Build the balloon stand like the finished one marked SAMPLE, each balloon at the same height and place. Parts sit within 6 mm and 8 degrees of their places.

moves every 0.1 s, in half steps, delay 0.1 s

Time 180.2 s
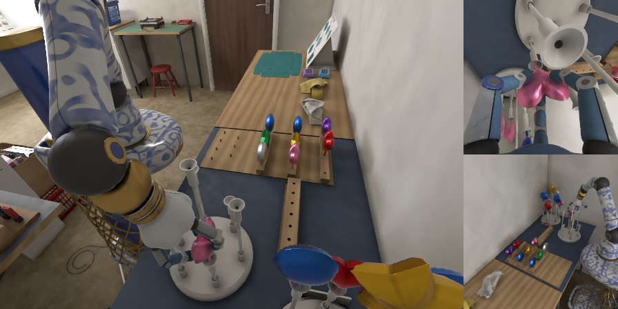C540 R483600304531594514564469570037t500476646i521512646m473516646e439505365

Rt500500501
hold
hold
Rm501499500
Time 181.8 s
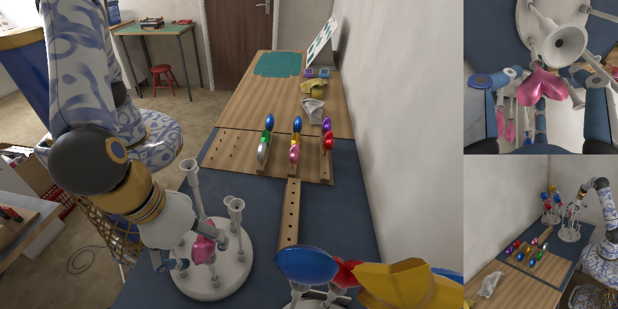C540 R483600304530594514564469570068t500459646i535520646m461522646e440505365

hold
hold
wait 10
R498478500t500497500i503501500m498501500
R498458500
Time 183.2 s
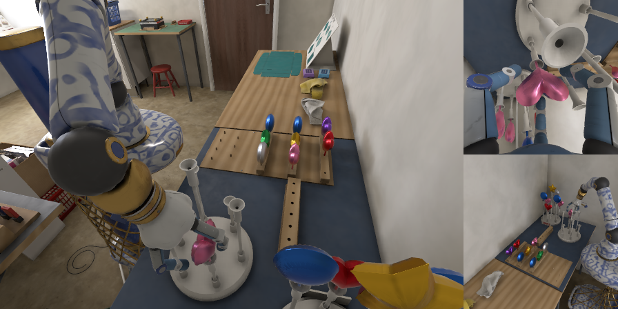C540 R483600304530594514564469570068t500458647i536521646m463521647e440505365

R498446502
R502446500
R506444489
R515442481
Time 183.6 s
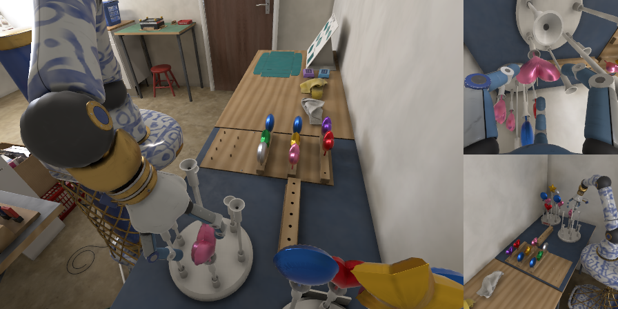C540 R483589304530594514564470570073t500455647i539522646m462522646e438502368

R533442478498500502500
R552444482495500505500
R567462510493500505500
R571482542493500505500
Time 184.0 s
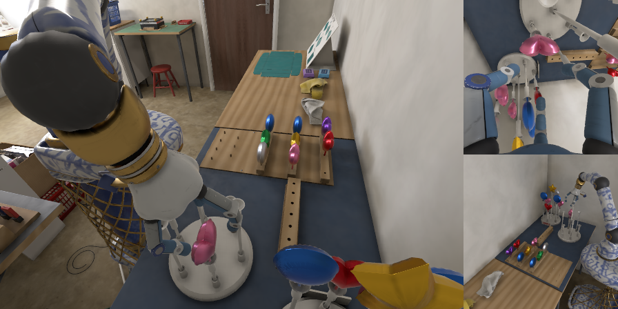C540 R491577300528595511565473571073t500455647i539522646m462522646e440504366

R572500570491502508500e530484555
R568512583489502508500e528480566
R565520588489502508500
R559524589490502510500
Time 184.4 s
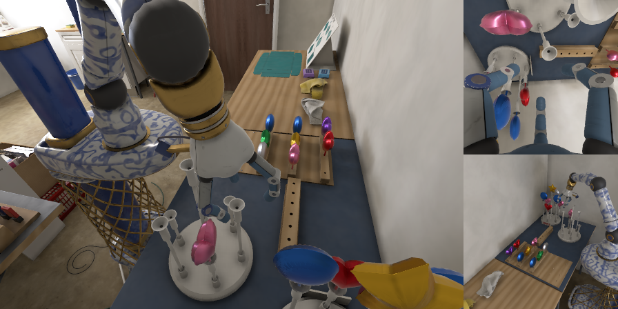C540 R506578315522597504567481572073t500455647i539522646m462522646e446502376

R557526591488500510500
R556528594488500510500
R550534595488502510500
R544538596488502510500
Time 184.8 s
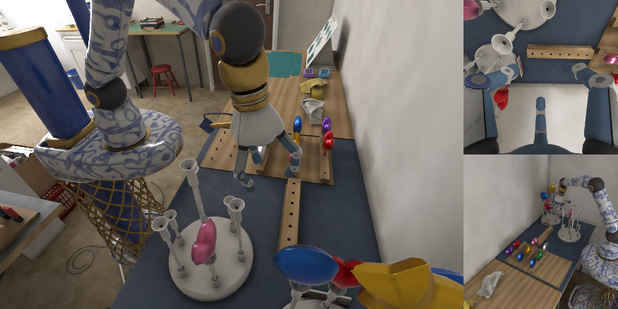C540 R517584334515599496568493573073t500455647i539522646m462522646e450499389

R542538596488502510500
R542538596488500510500
R542538596488500512500e537518560
R542538596488502512500
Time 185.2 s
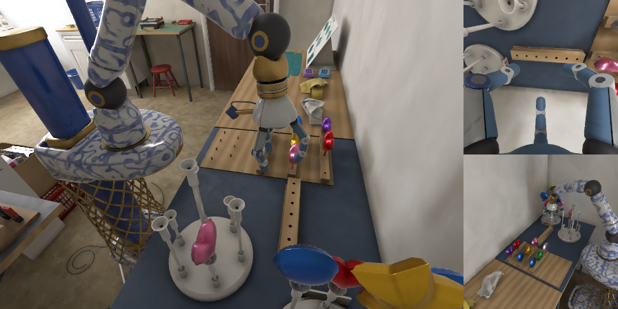C540 R526592354507599486569505572073t500455647i539522646m462522646e455500400

R544536598488502510500
R544536596489502508500
R543536594489500508500
R545538593490500510500
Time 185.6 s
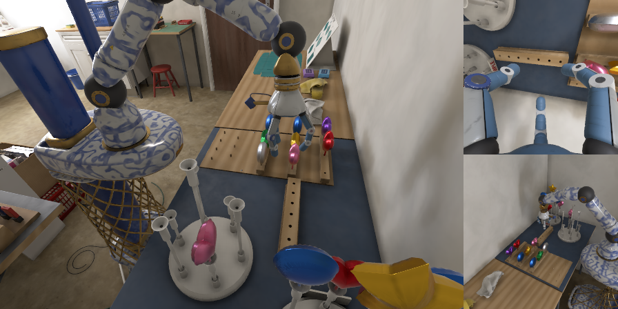C540 R535599374500597477569516570073t500455647i539522646m462522646e463505413

R545540593491500508500
R545542589493500507500
R538538574495500505500
R530532555496500503500e526546532
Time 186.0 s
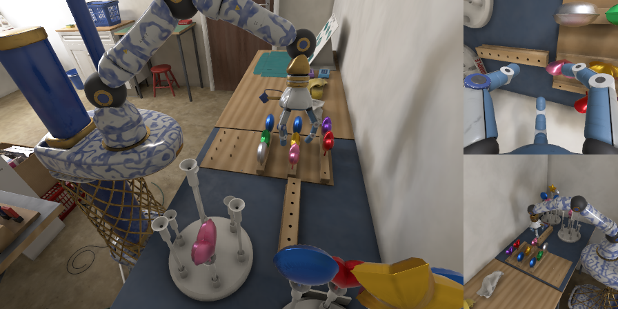C540 R544608393493595471568526569073t500455647i539522646m462522646e472516423

R516518530
hold
R500500500
hold
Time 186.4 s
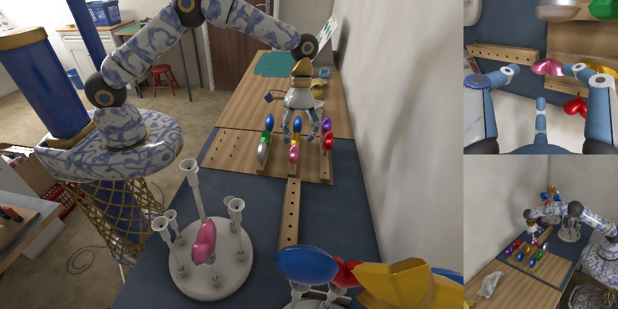C540 R547611398493595470568527568073t500455647i539522646m462522646e475522427

R500502500t500503500i498499500m502499500
R500516498t500505500i496498500m504498500
R500532498t500505500
R500542498t500505500i496498500m504497500
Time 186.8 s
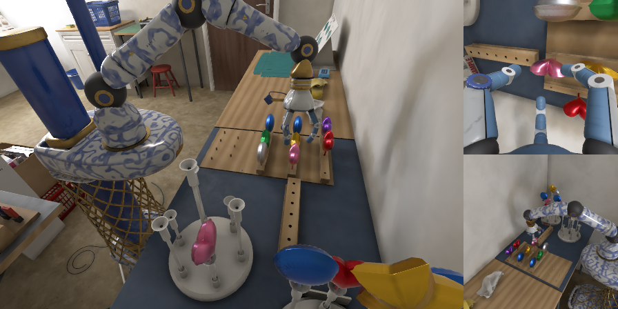C540 R547614398493595470568527568068t500458647i537521646m464521647e476523427

R498544500t500505500i496498500m504497500
R498546500t500505500i496498500m504497500
R498544498t500505500i496498500m504498500
R498542498t500505500i496498500m504498500
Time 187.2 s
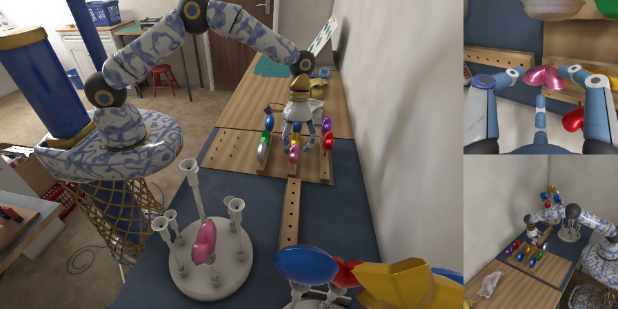C540 R546623398493595470568527568057t500464647i533519646m468518647e478527428

R500538500t500505500i496498500m504498500
R500524500t500505500i496498500m504498500
Rt500505500i496498500m504498500
Rt500505500i496498500m504498500
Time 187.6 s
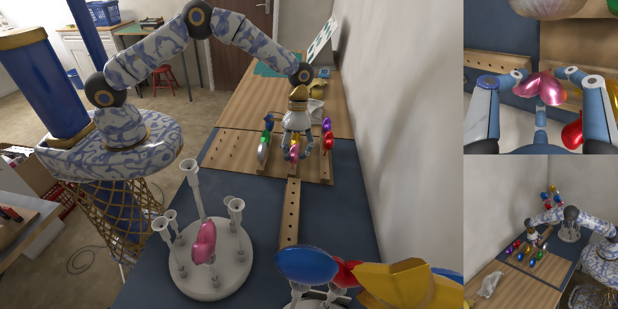C540 R546630398493595470568527568048t500469647i529517646m472516647e480530428

Rt500505500i496498500m504498500
Rt500505500i496498500m504498500
Rt500501500i499500500m502499500
Rt500504498i495497498m506496497
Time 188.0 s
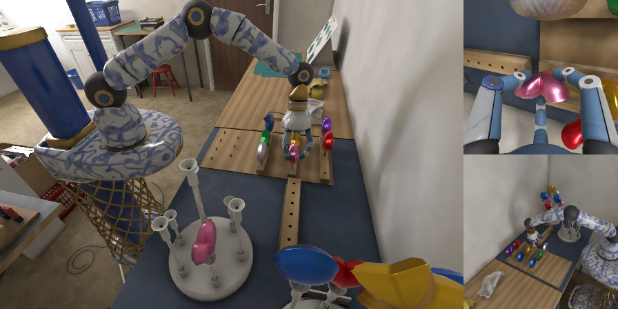C540 R546630398493595470568527568040t500475647i525515647m475515647e480530428

Rt500507497i491495497m511494496
Rm511494496
Ri491496497
Rm510494496
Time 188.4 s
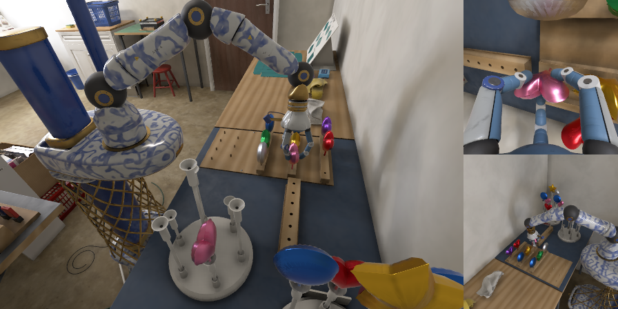C540 R546630398493595470568527568036t500477646i524513646m476514646e480530428

Ri492498497
hold
hold
R500482500t500504499i495499499m507497498
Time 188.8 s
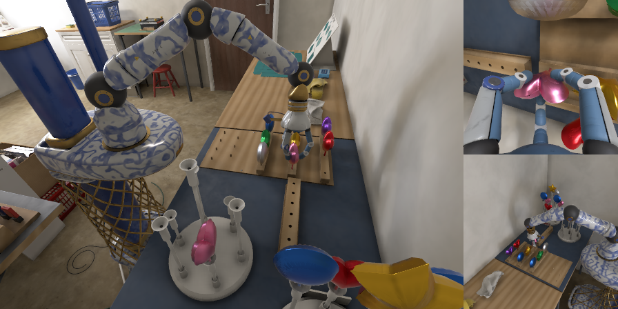C540 R546630398493595470568527568035t500477646i523513645m476513646e480530428

R498464500t500502499i496500499m506497498
R497448496i497501499m505498498
R494436489t500501499i498501499
R485420472500502500500t500501500i498501500m504498499
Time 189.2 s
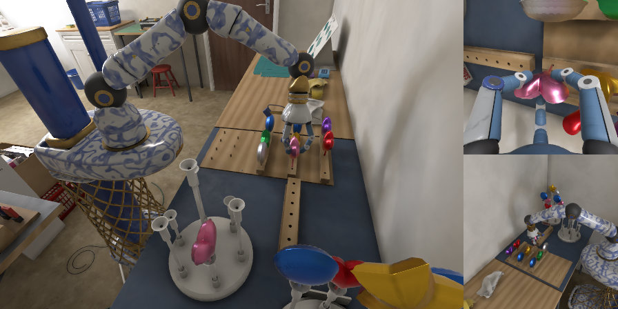C540 R546621397493595470568526569036t500477646i523514646m476514646e478526427

R474408458
R466406445500502500500t499500500e462444482
R458412438500502502500i498500500m504498499
R452420436500504502500
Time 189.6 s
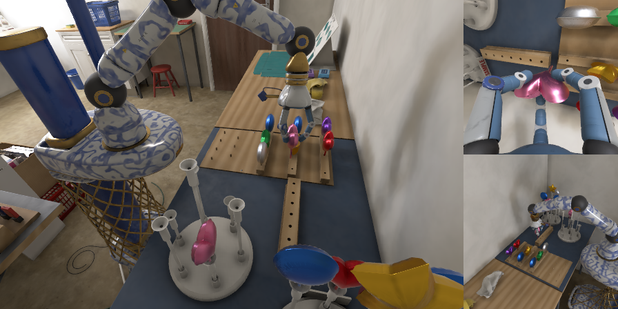C540 R540603388493595470569526568037t500476646i523514646m476514647e471515424

R445428431
R437438430500502500500
R428448430500502500500i498501499
R422460427
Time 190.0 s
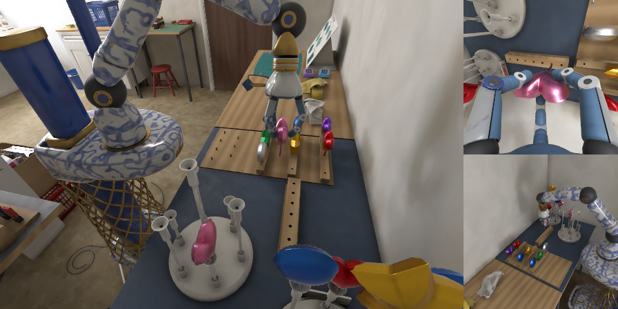C540 R528588374493595471570525567037t500476646i524514646m475514647e461504418

R419472423500504502500
R419488423m504499499
R419502421
R421516421500502500500
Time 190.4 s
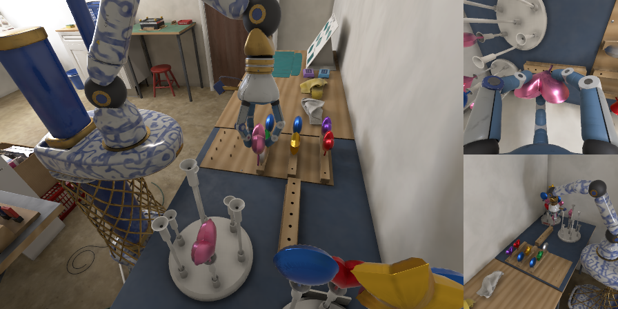C540 R513584360492596472571525566037t500476646i524514646m475514647e449495412

R427524420
R440526429e497498482
R457524445498502500500e504502487
R476516470
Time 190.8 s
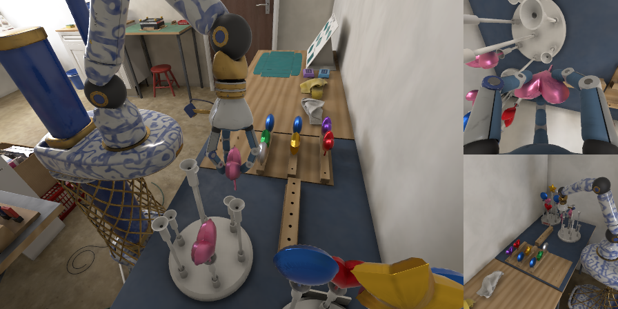C540 R497588342492596472572525565037t500476646i524514646m475515647e445493406

hold
Rt500499500m504498498
hold
Ri499500500
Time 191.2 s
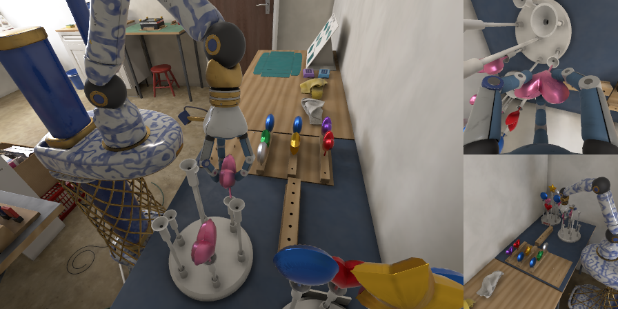C540 R495590340492596471572525564038t500476646i524514646m475514646e445493405

Rt500501500
R500506502500502502500t500501500m503499499
R497518505498508502500i499501500
R497524505496508501500t500499500m502499500
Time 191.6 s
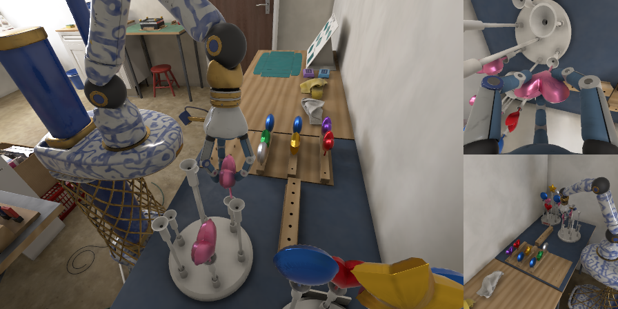C540 R495591340491595471573526564038t500475646i524514646m476514646e445493405

R498522502i500501500
R498518500m502499500
R500518498
R502520500
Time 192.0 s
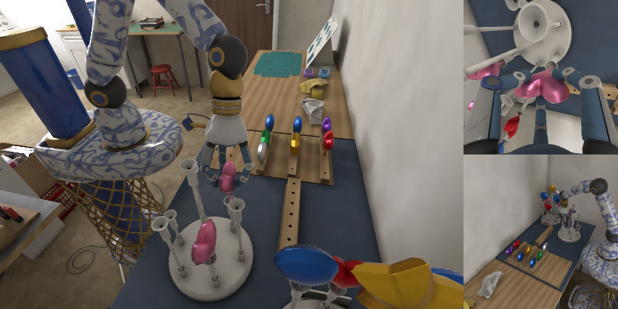C540 R495595340490595470574527561039t500474646i525515646m475514647e448495406

R502522498m501499499
R502518498
hold
hold
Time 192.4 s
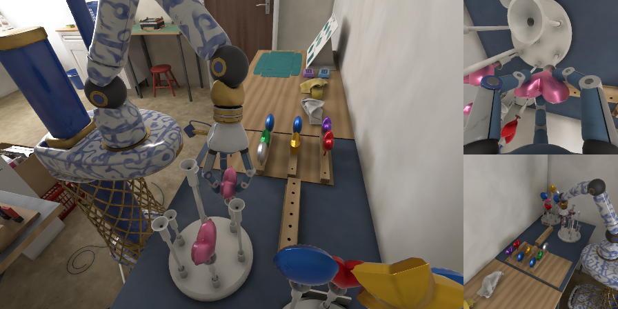C540 R495600340490595470574527561040t500474646i525515646m475514646e450496405

hold
hold
Rm501500500
Rm501500500
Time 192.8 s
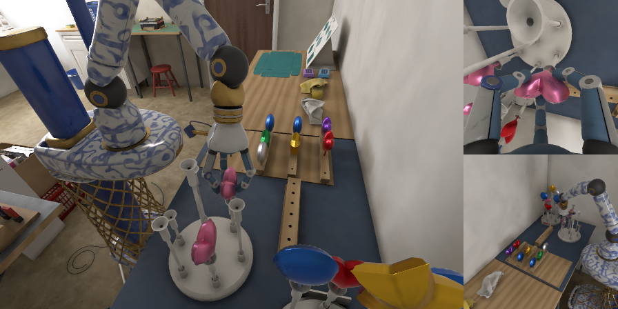C540 R495599340490595470574527561040t500474646i525515646m475514646e450496405

Rt500499500i501501500m499500500
Rt500498500i502501500m498501500
Rt500497500i503502500m498501500
Rt500496500i503502500m497502500
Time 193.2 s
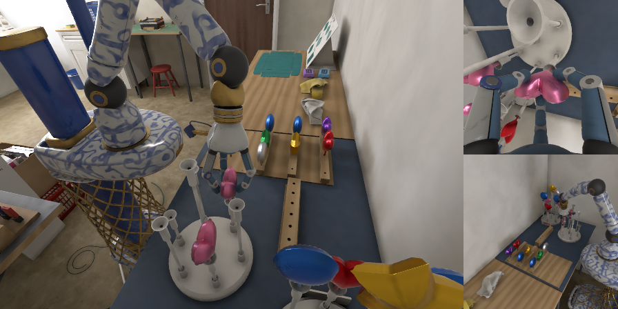C540 R495599340490595470574527561043t500473646i526515646m474515646e450496405

Rt500490500i508504500m493504500
Rt500487500i509505500m490506500
Rm493504500
hold
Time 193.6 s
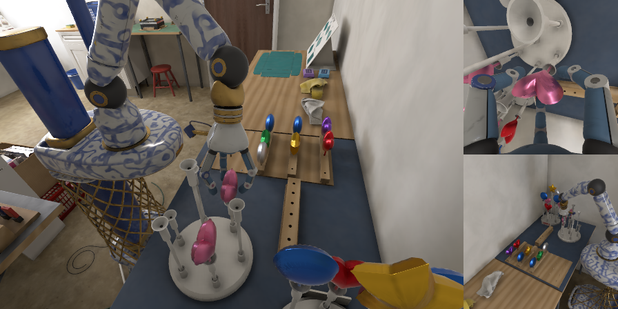C540 R495599340490595470574527561062t500462646i534520646m466519647e450496405

hold
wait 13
R499498496502498500500t500505500i496498500m504498500
R501498492506496501500
R500498490508494501500i496498500m504498500
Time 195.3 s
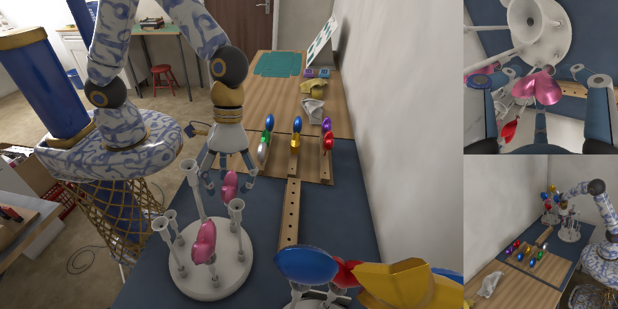C540 R495599340490595470574527561067t500458646i536521646m464520647e450496405

R500498490506496499500t500505500i496498500m504498500
R499498496504498499500i496498500m504498500
Rt500504500i496498500m504498500
Rt500504500i496498500m504498500
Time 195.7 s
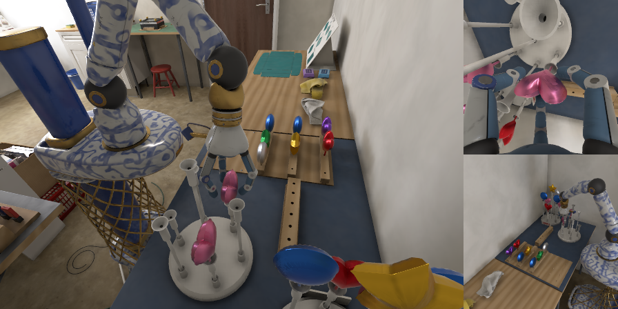C540 R495599338491596474573524565056t500465646i532519646m469518647e450496402

Rt500504500i496498500m504497500
Rt500504500i496498500m504497500
Rt500504500i497497500m504498500
Rt500504500i497497500m504498500
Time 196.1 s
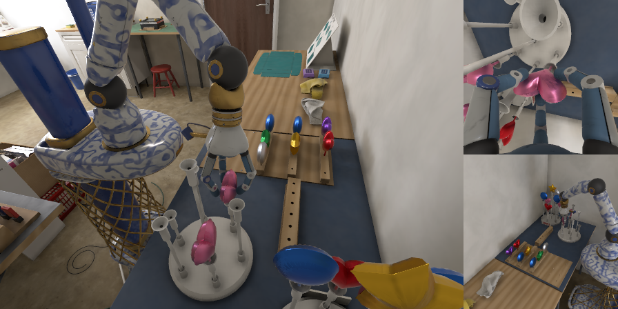C540 R495599338491596475572524565046t500470646i527516646m473515647e450496402

Rt500504500i496498500m504498500
Rt500501500i499500500m502499500
Rt500503498i495498498m506497497
Rt500506497i491495496m510494495
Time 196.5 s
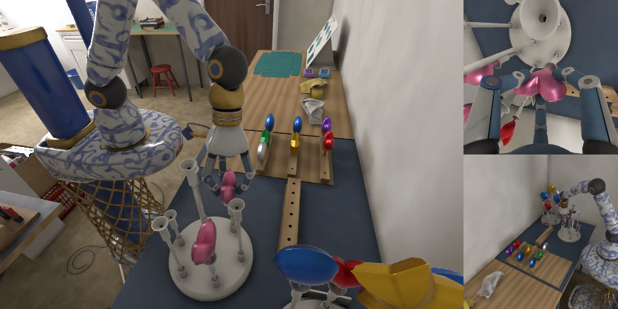C540 R495599338491596475572524565040t500473647i525514647m476514647e450496402

Rt500507497
Rt500506498
Ri492498498m509495497
hold
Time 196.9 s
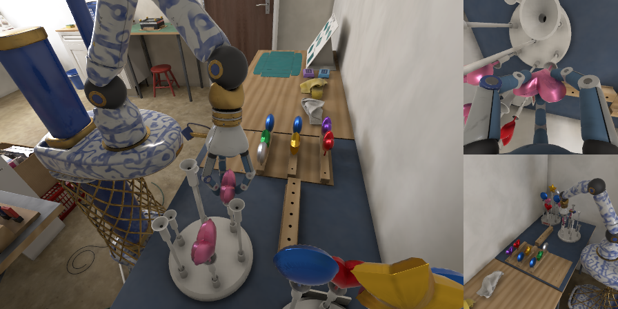C540 R495599338491596475572524565036t500475645i524512645m477513646e450496402

Rt500504499i494499498m508496497
R500500502496502499500t500502500i496500499m506497498
R501502506490504500500t500501500i497500500m504498499
R502502512486506501500t500499500i499501500m503499499
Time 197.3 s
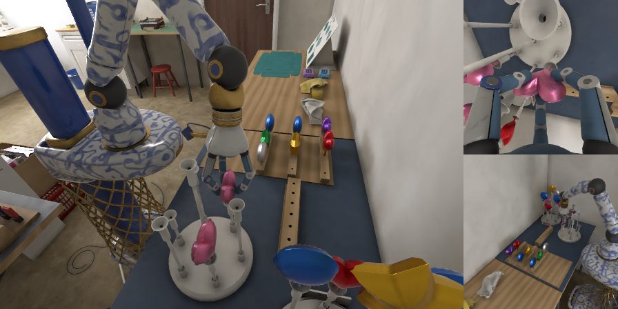C540 R495599338491596474573524564036t500475646i523513645m477513646e450496403

R502502514484506501500m502499499
R502502512484506501500t500499500i499501500
R502502510486506501500i500501500
R503500506i500502500m502500500
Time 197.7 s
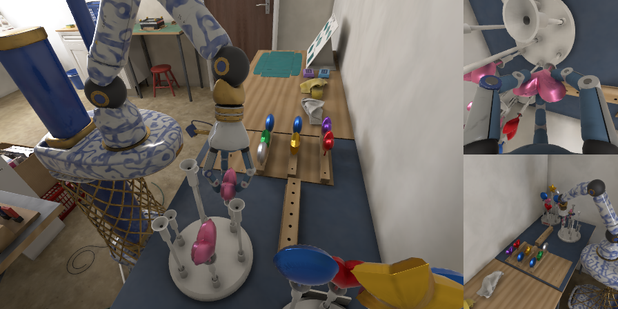C540 R495599340490593464575531558038t500474646i524513646m476513646e451496408

hold
Rm501500500
Rt500499501
hold
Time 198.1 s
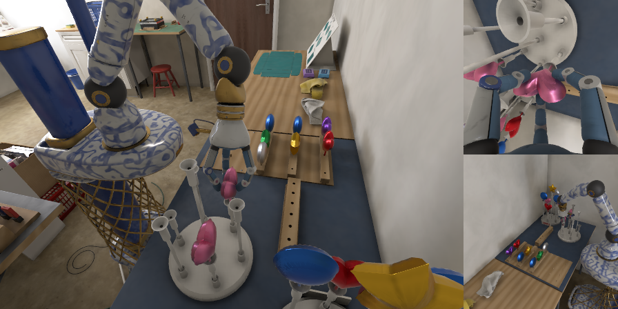C540 R496599341489591461576533556039t500473646i524514646m476514646e451497410

R498500500500500498500i500499500
hold
R498498502
hold
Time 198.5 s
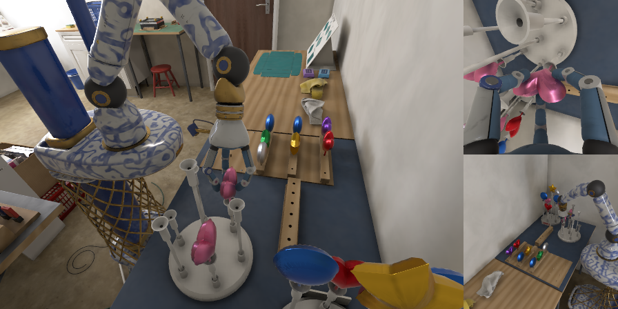C540 R495599341490591461576532556040t500472647i525514646m476514646e451496410

R500500500
hold
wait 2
Rt500497500i503502500m497502500
Rt500489500i509506500m491506500
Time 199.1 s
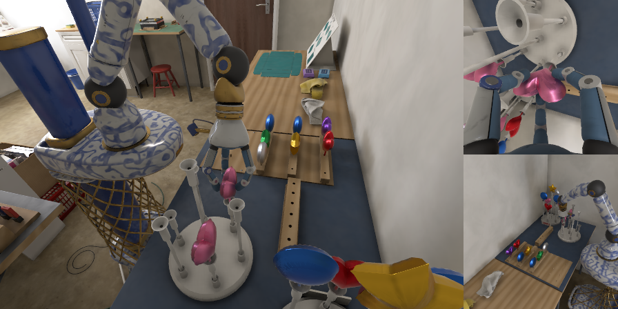C540 R495599341490591461576532556040t500472647i525514646m476514646e451496410

Rt500485500i512508500m487508500
Ri510507500m489507500
Rt500493500i506504500m493504500
hold
